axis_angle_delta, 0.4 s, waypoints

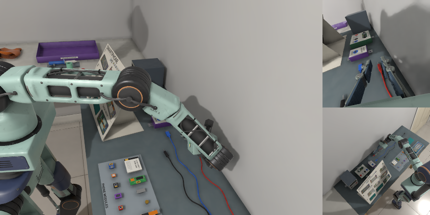R 629 122 54, -8 89 -44, 100 9 1, 30. Base. Camera 363 -549 702, 16 78 -60, 99 -14 8

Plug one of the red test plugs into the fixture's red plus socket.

position: 0.4 0.6 -3.6; gripper: 2.3
base: 0.0 0.0 0.0
